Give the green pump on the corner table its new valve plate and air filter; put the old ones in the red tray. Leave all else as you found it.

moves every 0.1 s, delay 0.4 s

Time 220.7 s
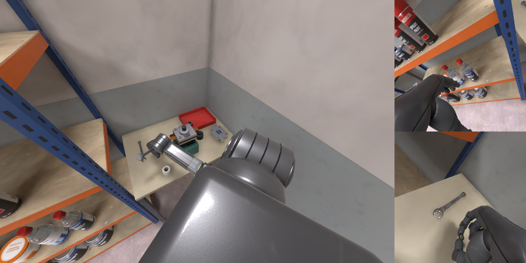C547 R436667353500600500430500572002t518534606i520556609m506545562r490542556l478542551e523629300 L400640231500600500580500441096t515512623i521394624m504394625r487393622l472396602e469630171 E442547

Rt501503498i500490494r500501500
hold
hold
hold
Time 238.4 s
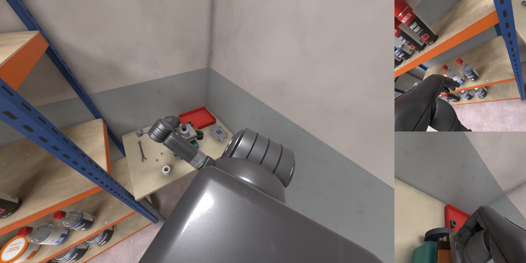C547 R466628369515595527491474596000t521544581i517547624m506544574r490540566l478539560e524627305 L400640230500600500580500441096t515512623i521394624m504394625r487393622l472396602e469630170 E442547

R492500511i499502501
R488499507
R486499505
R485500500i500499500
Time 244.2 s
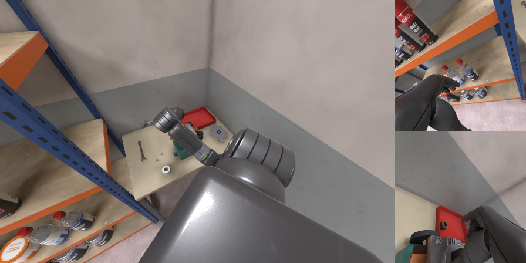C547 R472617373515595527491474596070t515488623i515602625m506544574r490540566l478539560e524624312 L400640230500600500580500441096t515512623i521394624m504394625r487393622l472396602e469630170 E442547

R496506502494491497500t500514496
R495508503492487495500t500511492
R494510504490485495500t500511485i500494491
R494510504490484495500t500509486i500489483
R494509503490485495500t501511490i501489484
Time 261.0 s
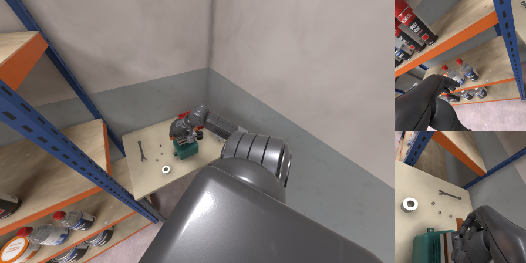C547 R475631361503597522401500514002t519533606i519556609m507544565r490541558l479541553e566605321 L400640230500600500580500441096t515512623i521394624m504394625r487393622l472396602e469630170 E442547

Rr499501499
Rr499501499
Ri500492495
hold
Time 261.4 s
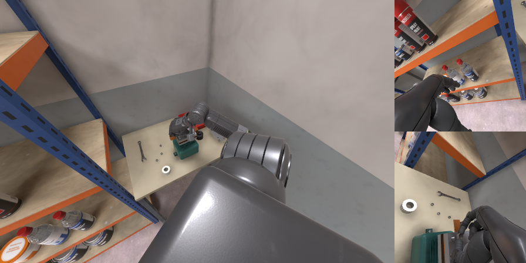C547 R475628361503597522401499514002t518533606i520556609m507545563r490542557l478541551e566604322 L400640230500600500580500441096t515512623i521394624m504394625r487393622l472396602e469630170 E442547

R496495500t500503497
R491488501
R484489503500503500500
R477498504500509500500
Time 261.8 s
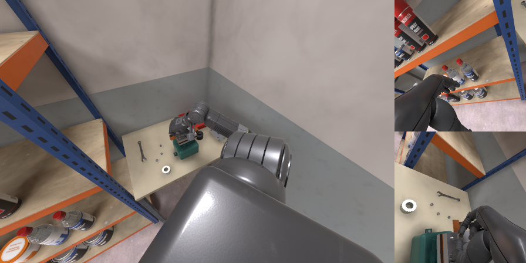C547 R475628361503597522401500514002t518533606i518556609m507545562r490543556l478542551e566604322 L400640230500600500580500441096t515512623i521394624m504394625r487393622l472396602e469630170 E442547

R473507505500515500500
R471511505500519500500
R470512505500521500500
R469514506500521500500
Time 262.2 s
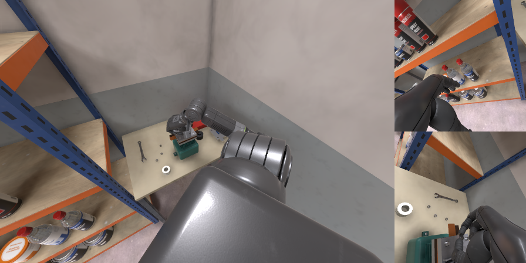C547 R470625362504597522402500518002t518534606i518556609m507545562r490543556l478542551e561604327 L400640230500600500580500441096t515512623i521394624m504394625r487393622l472396602e469630170 E442547

R467516506500521500500
R464518507500521500500
R463519506501521500500
R465518506501521499500
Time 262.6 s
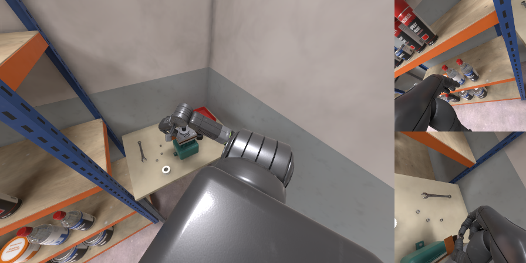C547 R460630364509598520410500543002t518534606i518556609m507545562r490543556l478542551e547611327 L400640230500600500580500441096t515512623i521394624m504394625r487393622l472396602e469630170 E442547

R468519505501521500500
R471519505501521500500
R473522505500520500500
R474525505500518500500
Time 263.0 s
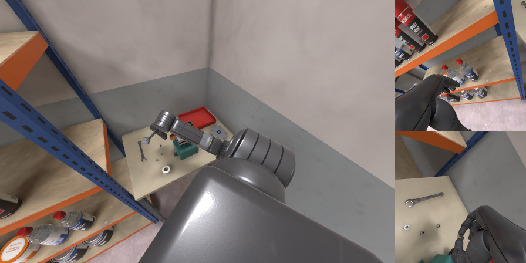C547 R445638367516597516428500570002t518534606i518556609m507545562r490543556l478542551e528617324 L400640230500600500580500441096t515512623i521394624m504394625r487393622l472396602e469630170 E442547

R477534505500513500500
R481545504t500503498i502491494
R487552502501502500500
R494554501
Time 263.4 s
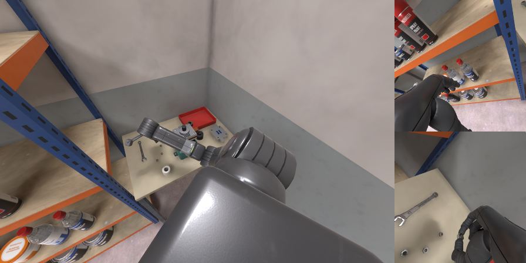C547 R436646369519597511446501584002t518534606i518556609m507545562r490543556l478542551e512619319 L400640230500600500580500441096t515512623i521394624m504394625r487393622l472396602e469630170 E442547

R499547500
R501537500
R501523499
R500513499
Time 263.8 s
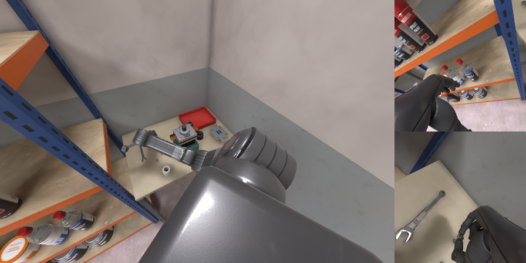C547 R430667370520597511452500588002t518534606i519556608m507545562r490543556l478542551e506621315 L400640230500600500580500441096t515512623i521394624m504394625r487393622l472396602e469630170 E442547

R501506500
R500502500
hold
hold
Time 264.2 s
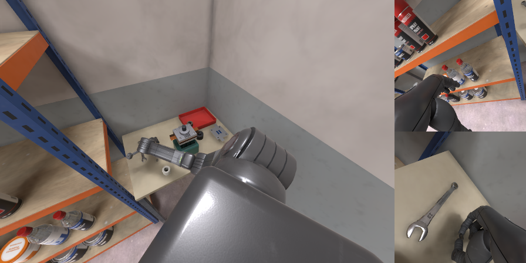C547 R430676370520597511452500587002t518534606i519556608m507545562r490543556l478542551e506621313 L400640230500600500580500441096t515512623i521394624m504394625r487393622l472396602e469630170 E442547

hold
hold
R501500500
R502500500
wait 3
Rt499502499i501493496
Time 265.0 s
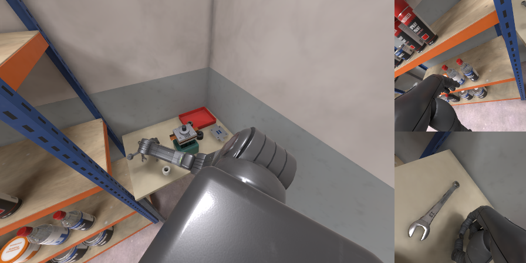C547 R431676370520597511451500587002t518533606i519556608m507545562r490543556l478542551e506622313 L400640230500600500580500441096t515512623i521394624m504394625r487393622l472396602e469630170 E442547

Rt500501499i501498499
Rt500499500i500501500
Ri500501500
Rt500498500i499502500
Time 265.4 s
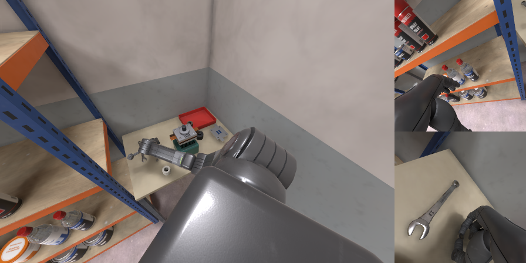C547 R431676370520597511451500587002t518533606i519556608m507545562r490543556l478542551e506622313 L400640230500600500580500441096t515512623i521394624m504394625r487393622l472396602e469630170 E442547

Rt500497500
Rt500494501i499507500m500500502r500499501l500499501
Rt499495500i499508500m500499506r500497503l500499504
Rt499498500i499509500m500498507r500498506l500499503
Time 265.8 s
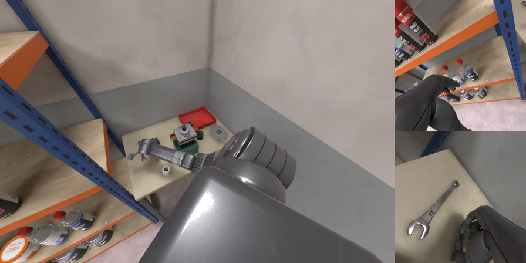C547 R431676370520597511451500587005t518532607i518558608m507545562r490543556l478542551e506622313 L400640230500600500580500441096t515512623i521394624m504394625r487393622l472396602e469630170 E442547

Rm500499507r500500505l501499506
Rt500502499i500502500m500500507r500500507l501499506
Rt500502499i500497500m500501504r500500504l501499504
Rt500504498i501494498m500501500r500500501l501500500
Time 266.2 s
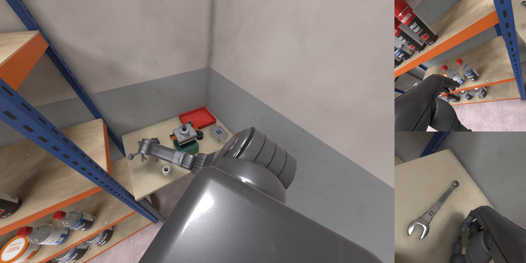C547 R431676370520597511451500587013t518526607i518565607m507544568r490540559l478540554e506622313 L400640230500600500580500441096t515512623i521394624m504394625r487393622l472396602e469630170 E442547

Rt500505498i501493498m500500497r500500497l501500497
Rt500506498i501494498m500500497
Rm500500497r500500497l501500497
Rt500497502i499504502m500500502r500500502l500500502
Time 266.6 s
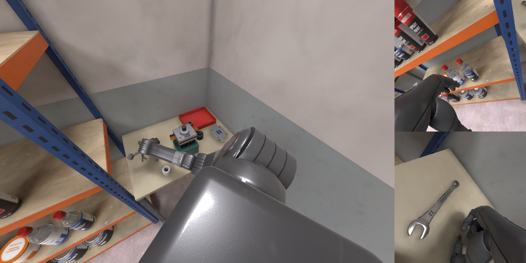C547 R431676370520597511451500587009t517530605i518563606m507544573r490540565l479539558e506622313 L400640230500600500580500441096t515512623i521394624m504394625r487393622l472396602e469630170 E442547

Rr500501503
Rt500495502i499505502
R500494500t500498501m499500502r500500502l500500502
R500484500
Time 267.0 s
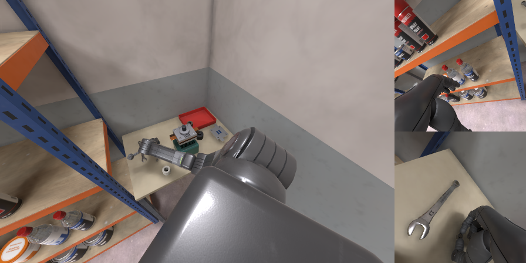C547 R431676370520597511451500587005t518532605i518562606m507544571r490540563l479539557e506622313 L400640230500600500580500441096t515512623i521394624m504394625r487393622l472396602e469630170 E442547

R500477500
R499476500m500500501
R499483499
R499490500
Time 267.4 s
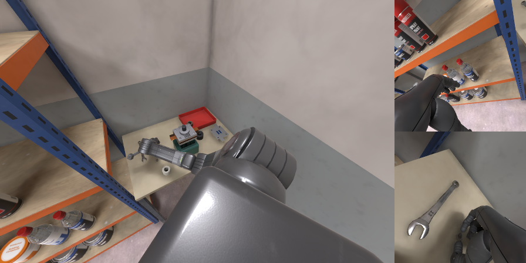C547 R431673370520597511451500587010t517529607i517565608m506543574r490540566l479539560e507622313 L400640230500600500580500441096t515512623i521394624m504394625r487393622l472396602e469630170 E442547

hold
R500499500
hold
hold
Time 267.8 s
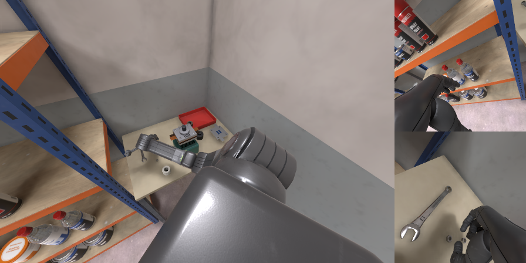C547 R431667370520597511451500587010t517529607i517565608m506543574r490540566l479539560e507621314 L400640230500600500580500441096t515512623i521394624m504394625r487393622l472396602e469630170 E442547

Rt500497504i500504506m500500504
Rt501490513i499515515m499503520
Rt502475518i500529517m498523542
Rt499466512i506534509m500555545
Rt499472505i504522502m500553530
Rt497482499i506511499m502536509
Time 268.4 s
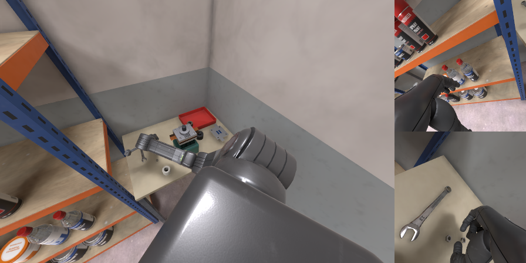C547 R431667370520597511451500587022t518523615i517575619m505544587r490540566l479539560e507621314 L400640230500600500580500441096t515512623i521394624m504394625r487393622l472396602e469630170 E442547

Rt498492498m501517499
Rt498497499i502501500m501509499
hold
Ri500502499
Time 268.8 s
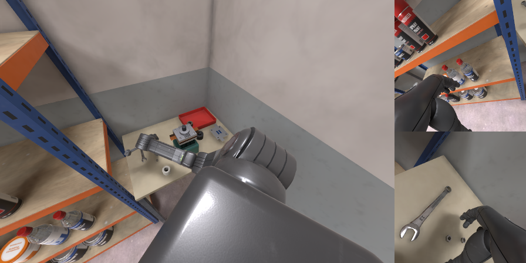C547 R431667370520597511451500587096t517490624i522605625m506599626r490540566l479539560e507621314 L400640230500600500580500441096t515512623i521394624m504394625r487393622l472396602e469630170 E442547

hold
R499497500
R497488499
R493475499e495495507
